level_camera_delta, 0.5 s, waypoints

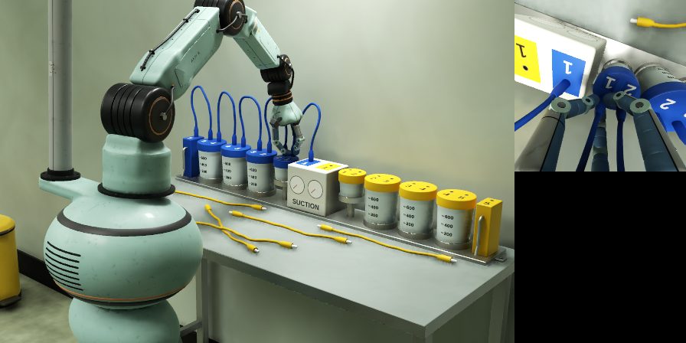R 110 514 2069, 22 97 5, -59 9 81, 7, tips 0 -10 145, 11 7 145, -11 6 145. Base. Camera 676, 0 27 96, 100 0 0

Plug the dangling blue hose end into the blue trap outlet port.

R500520498499500501537t500534473i460476457m540476456 B500500500
